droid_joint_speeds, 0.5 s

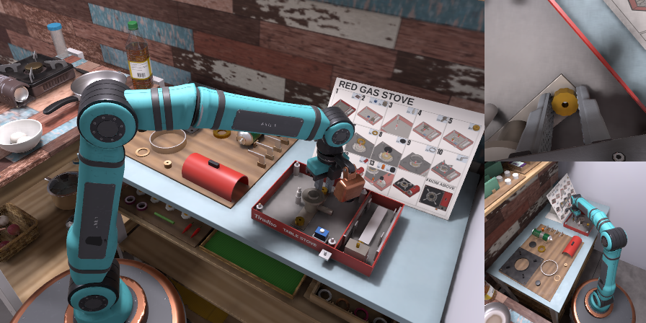R joints 33 11 96 0 73 77, 651 -376 30, 0 0 -100, 94 -34 0, 25. Camera -112 -799 830, 55 54 -64, 70 -71 0

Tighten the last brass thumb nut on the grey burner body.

[0.00, 0.00, 0.00, 0.00, 0.00, 0.35, 0.82]
